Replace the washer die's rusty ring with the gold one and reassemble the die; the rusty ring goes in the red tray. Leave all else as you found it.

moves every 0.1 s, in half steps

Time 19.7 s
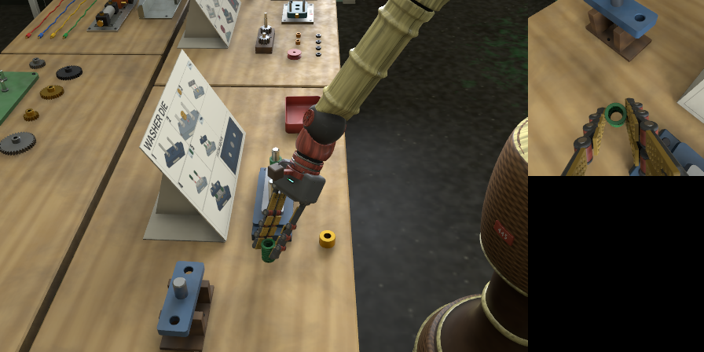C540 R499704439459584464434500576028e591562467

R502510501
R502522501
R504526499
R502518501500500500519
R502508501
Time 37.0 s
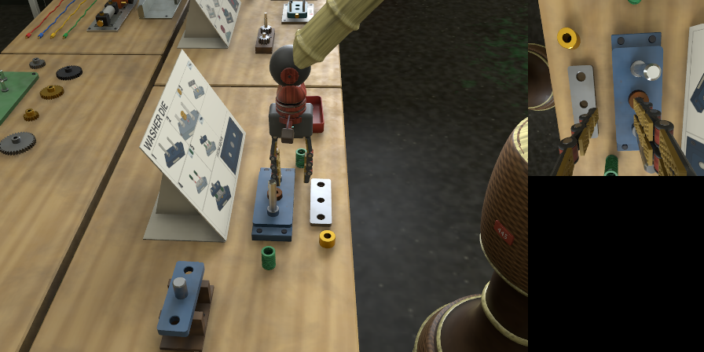C540 R510694485501600501400501509054e590555478

R442474500499500502500
R461494499
R480512498
R492520498
R501514498
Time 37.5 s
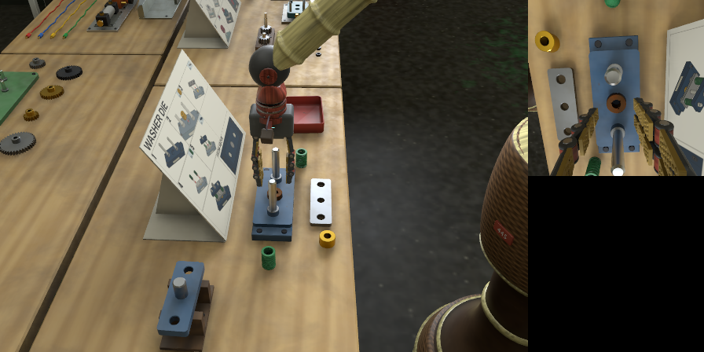C540 R502696485501600500400500509054e585560478

hold
hold
R502506499
R502520499
R501532498
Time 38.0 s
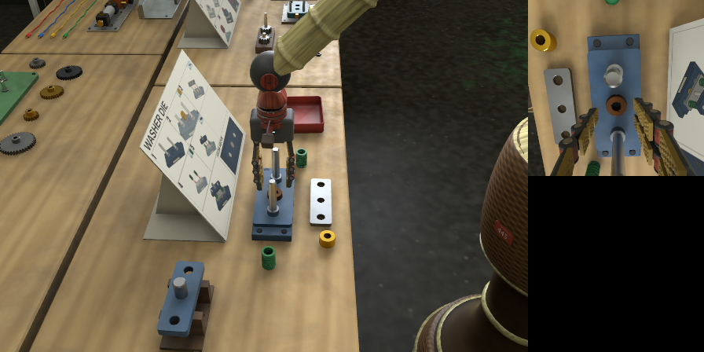C540 R502699485500600500400500509054e584562478

R501536498499500502470
R502530499
R504522499
R502508499
R502500499
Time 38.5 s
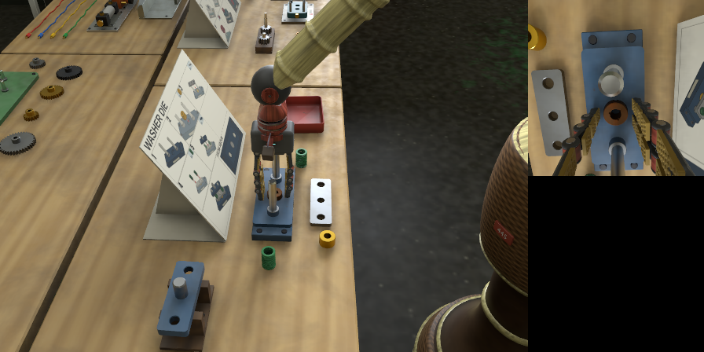C540 R502706485499600500400499509045e581566479

hold
hold
hold
hold
hold
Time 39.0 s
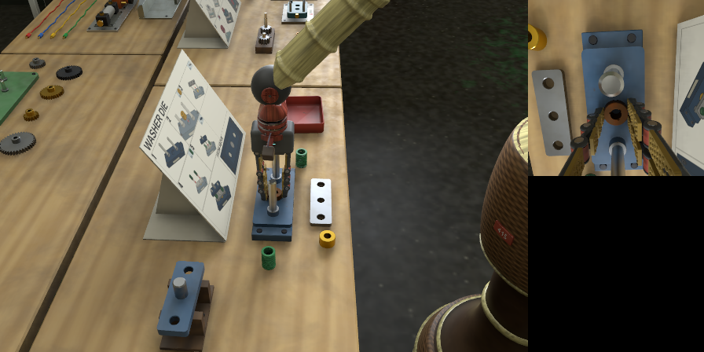C540 R502706485500600500400500509034e581566479

R502476499
R502454499
R502430501
R503418503
R505402512
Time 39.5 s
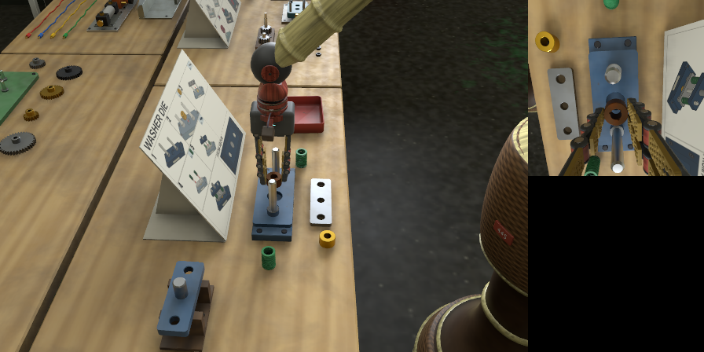C540 R502691486499600500400499509034e586559478

R511394522
R516402538
R520422555
R521450572
R526476586
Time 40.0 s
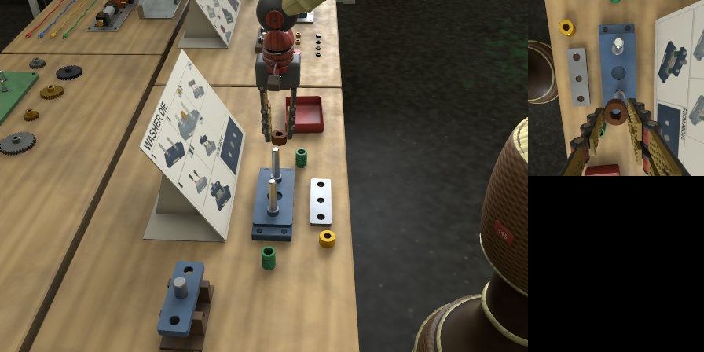C540 R506672500499600500400499509034e596548484

R531502596
R531514602
R533520603
R533520603
R534522601
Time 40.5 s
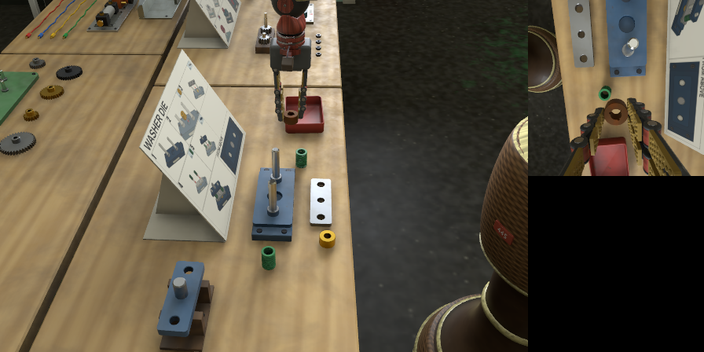C540 R514677528499600500400500509034e598549497

R531522602e493520554
R531522602
R531522602
R534524601
R534522601
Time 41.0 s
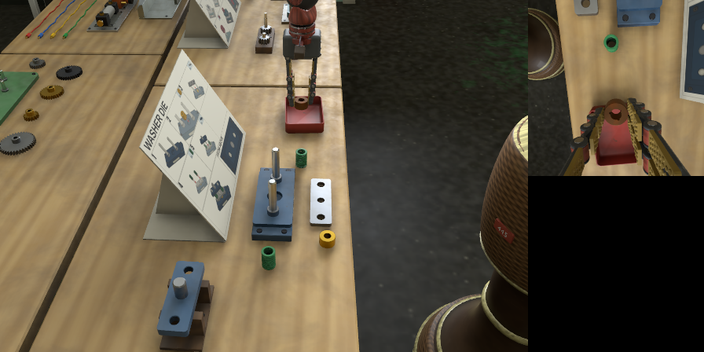C540 R523685555500600500400500509034e599554511

R530526600
R530534594
R523540573
R516540548
R509530521
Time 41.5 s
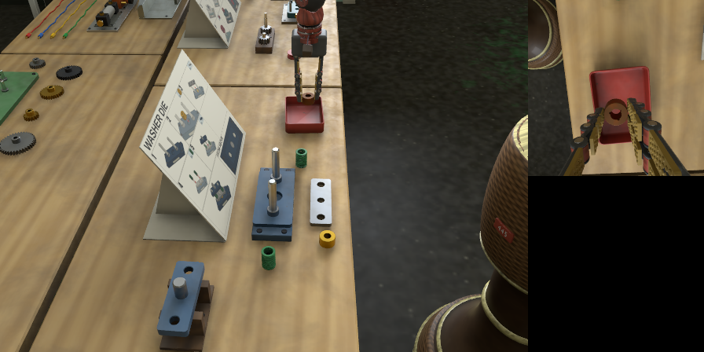C540 R529695575500600500400500509034e599563524

R503516505
hold
R503496497
hold
R502496499
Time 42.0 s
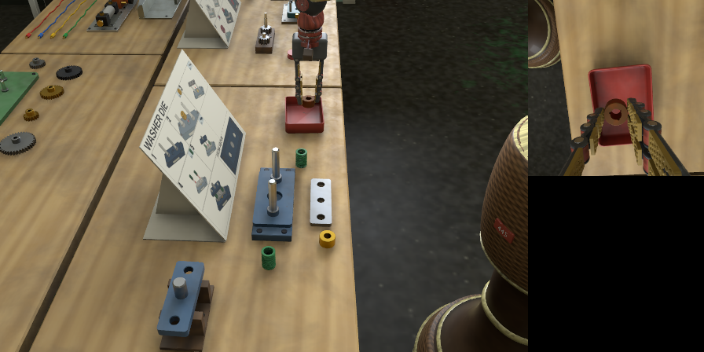C540 R529697575500600501400500509034e598565525

R500496500
R498500501504500499500
R495508503506500500500
R493524502508500500500
R495540503506500500500
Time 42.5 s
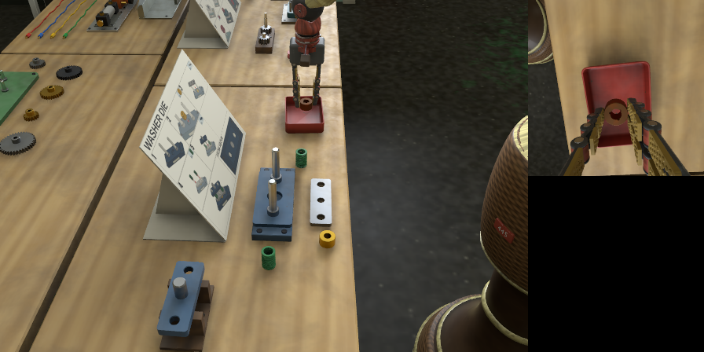C540 R527701576500600505400500509034e597567525

R499544502
R502536501
R502520499
R503514497502500501520
hold
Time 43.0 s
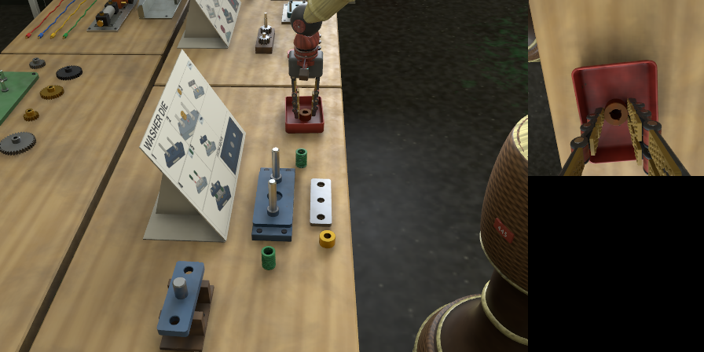C540 R527709577501600506400500509034e594573526

R502502499
R502500499
hold
hold
hold
hold
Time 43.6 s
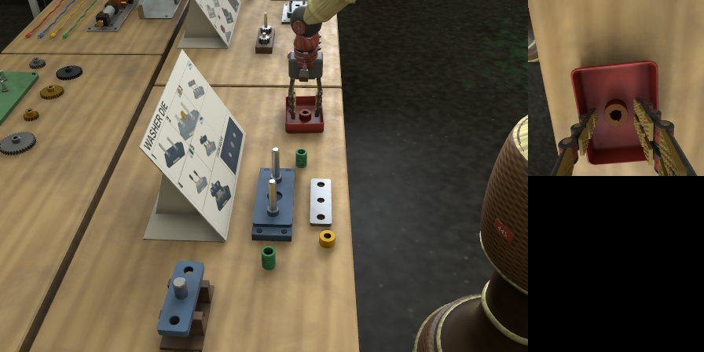C540 R527710576501600506400500509054e593573526

hold
R502478499
R503454497
R504426495
R506414487498500501500
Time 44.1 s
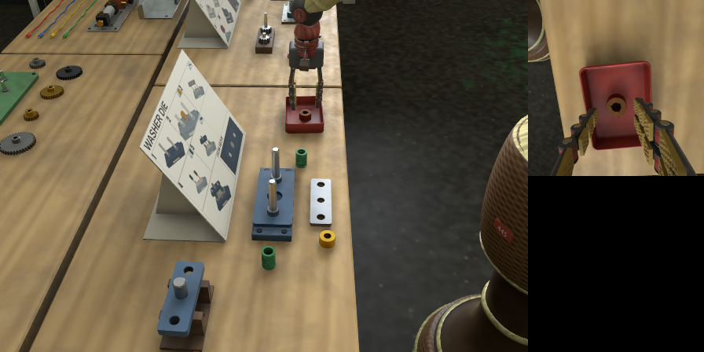C540 R527700576500600506400500509054e596568524

R508424477
R510448465
R515476446499500498500
R518490428
R522498407
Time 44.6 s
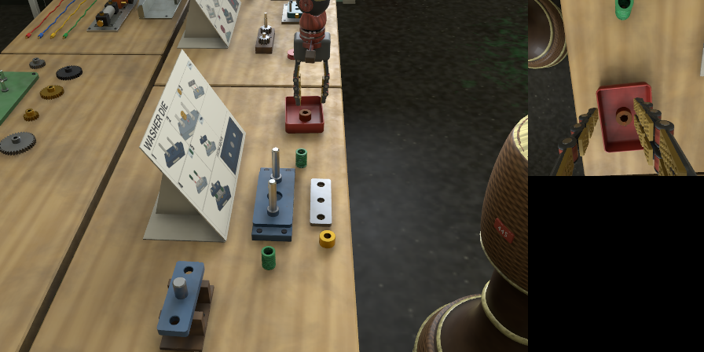C540 R530691562500600505400500509054e600557516

R522496394498500499500
R523498390
R520498391
R516500390
R513498389496500501500
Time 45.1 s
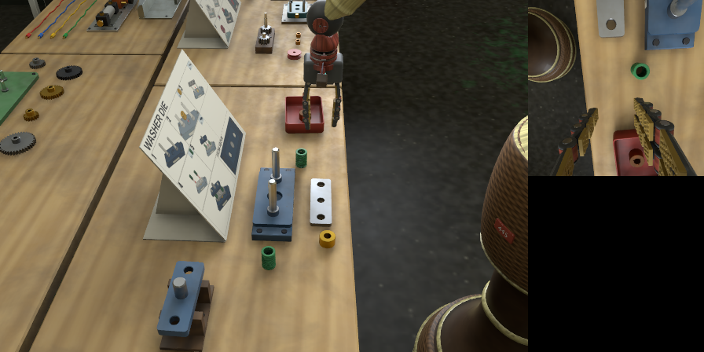C540 R534691533500600505400500509054e603549502

R513498389
R511498389
R509498388
R504498389
R500498390
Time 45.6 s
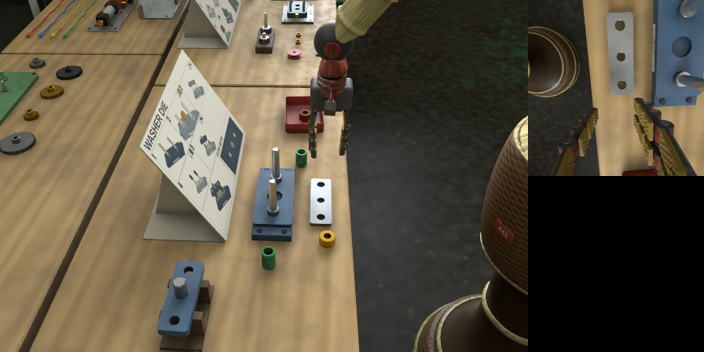C540 R535692503500600504400500509054e604544487

R500500390496500499500
R498500389
R496498389496500501500
R492498388
R490498389
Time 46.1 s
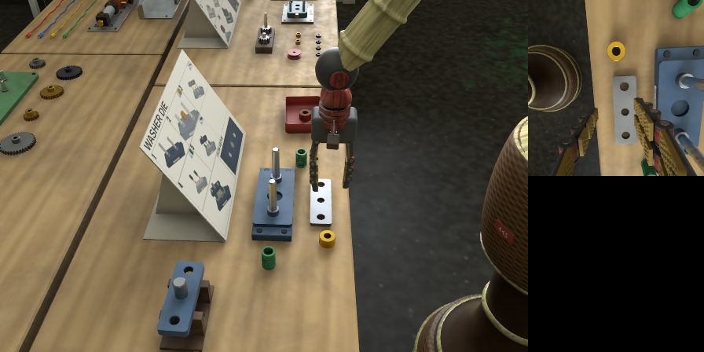C540 R533692473500600502400500509054e603544473

R488498397
R487500407
R491512429496500501500
R495524453
R496532478
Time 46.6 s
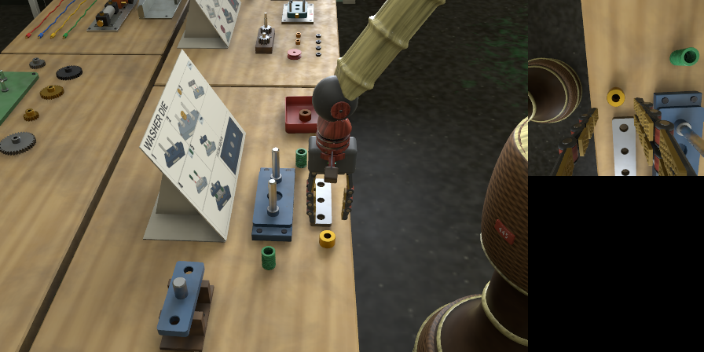C540 R530696454500600501400500509054e600547462

R500532492
R500520500
hold
hold
Re480500498
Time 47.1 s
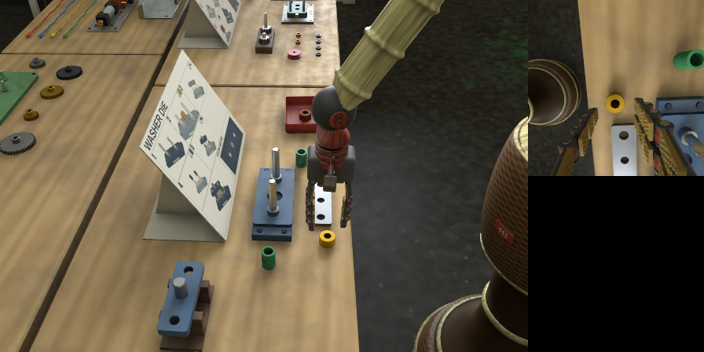C540 R530700453500600500400500509054e597550462

hold
hold
hold
hold
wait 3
R503498503
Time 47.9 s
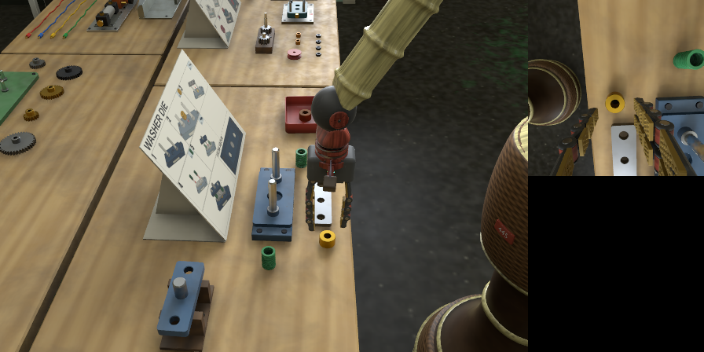C540 R530700453500600500400500509054e596549462

hold
hold
hold
R502508499
R503520497
R503532497
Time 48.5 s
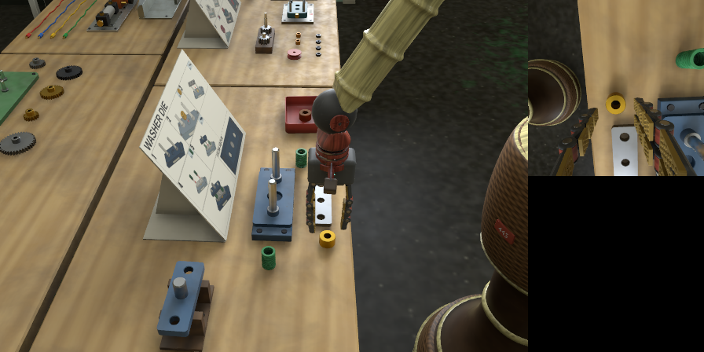C540 R530703453500600500400500509054e595551461

R503534497500502500470
R502530499
R502522501
R501510502
hold
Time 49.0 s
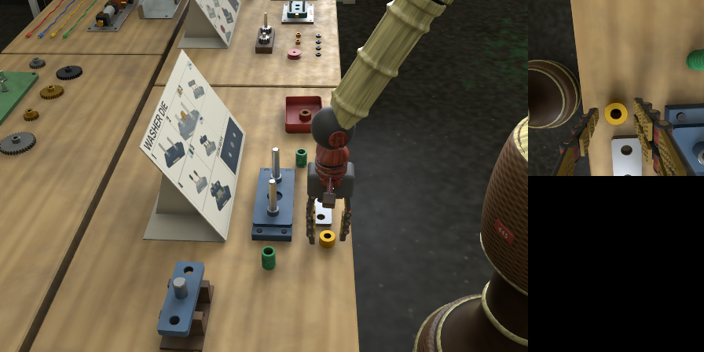C540 R530710453500600500401500510050e592555461

hold
hold
hold
hold
R502478501
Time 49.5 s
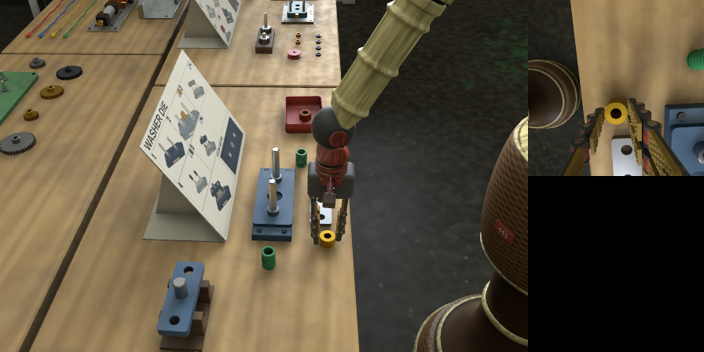C540 R530710453500600500401500510034e592555461

R502458501498500499500
R501438504
R499434512496498499500
R494446527
R490466543496500499500
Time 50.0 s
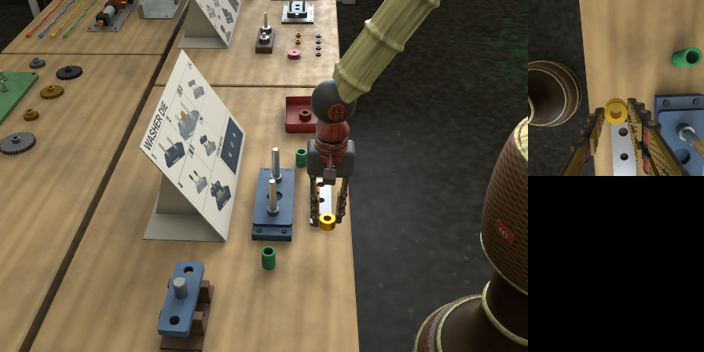C540 R530697456500600498400500509034e598548464

R478470564496502501500
R465462581496500501500
R451456584496500501500
R440456579496500501500
R429456567496500501500
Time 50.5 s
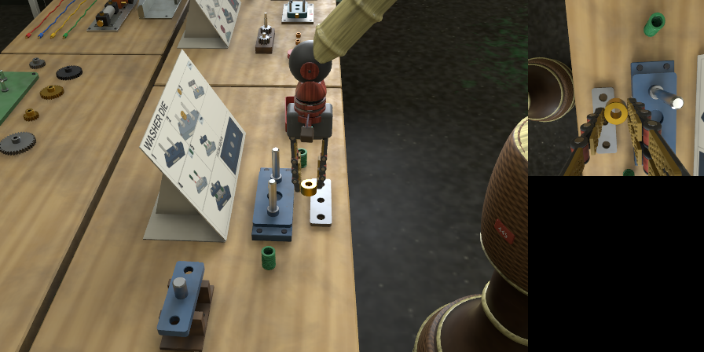C540 R519688476500600493400500510034e597548476

R424458555
R433466539498500501500
R450476523
R470500512
R484524506499500502500
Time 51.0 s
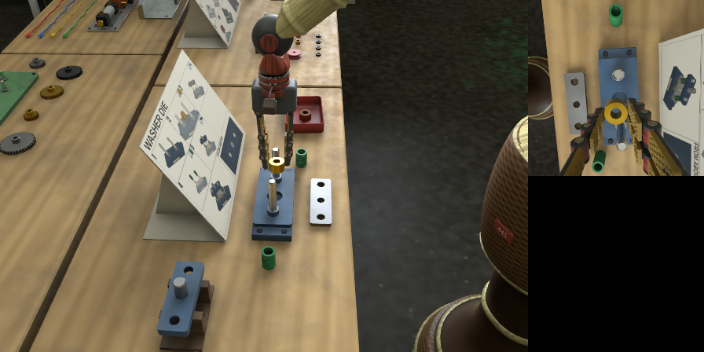C540 R503682486500600491400501510034e590554481

R493556502497500503500
R496572501495500503500
R502568499
R502544499498500501500
R503518497
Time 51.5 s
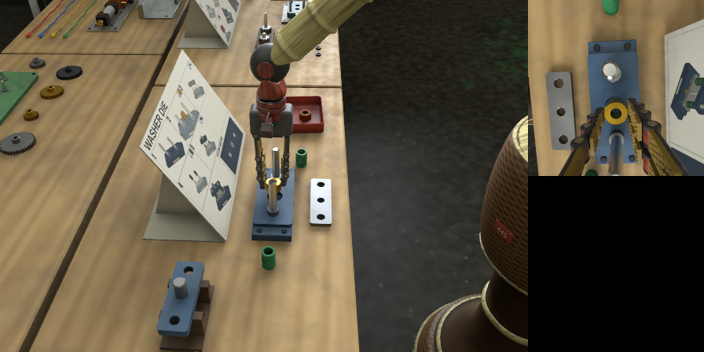C540 R501698486499599488400500510034e584563483

hold
R504496499
hold
hold
R502502499
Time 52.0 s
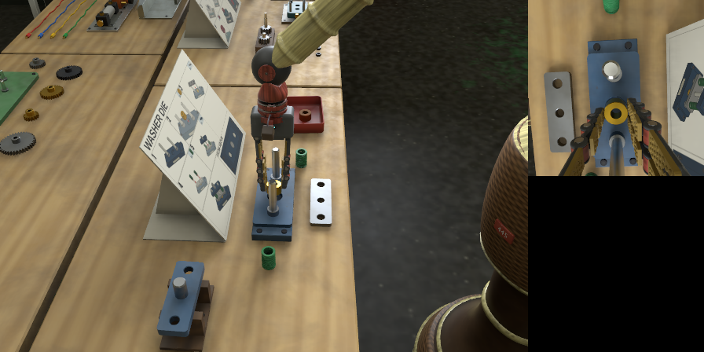C540 R502699486499599488400500509034e584563484

R504508499
R504512499
R504510499
R504504499
R504500501
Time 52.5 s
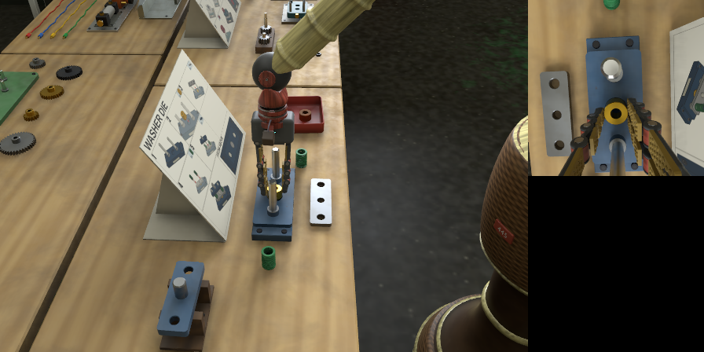C540 R502703486499599488400500509034e583565484

R502498501502500501500
R502500501506500500500
R502502499511500499500
R503504497515500498500
R502506494515500500500
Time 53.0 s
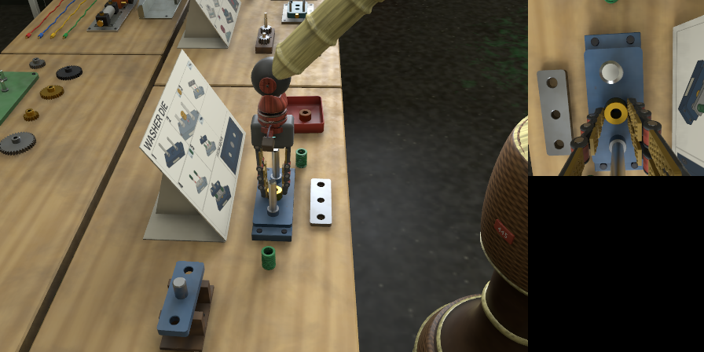C540 R502704486500600495400500510034e582566481

R501504496512500501500
R502502499
hold
R502498501
hold
